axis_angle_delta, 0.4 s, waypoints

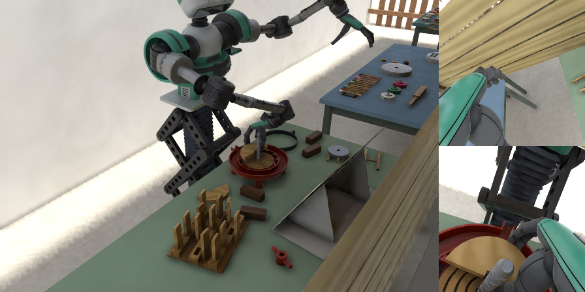R 306 -27 861, -7 -26 -96, -98 19 2, 57, tips 14 8 124, 24 82 125, 6 79 125, -10 43 56, -22 42 51. L 485 457 1193, -1 0 -100, -94 -34 1, 96, tips 15 32 111, 21 -125 111, 4 -125 113, -12 -126 108, -30 -122 88. Base. Camera 1064 -1177 1695, -54 66 -52, 78 62 -3

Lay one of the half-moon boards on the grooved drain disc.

right position: 1.1 -0.3 -1.8; rotation: -0.52 0.51 -0.68 0.7; gripper: 4.2; thumb: 0.2 3.0 -0.5; index: -0.1 -1.6 -0.2; middle: -0.1 -1.5 -0.4; ring: 0.0 0.0 0.0; little: 0.1 -0.1 0.1
left position: 0.0 0.0 0.0; thumb: 0.0 0.0 0.0; index: 0.0 0.0 0.0; middle: 0.0 0.0 -0.1; ring: 0.0 -0.1 0.0; little: 0.0 0.0 0.0
base: 0.0 0.0 0.0
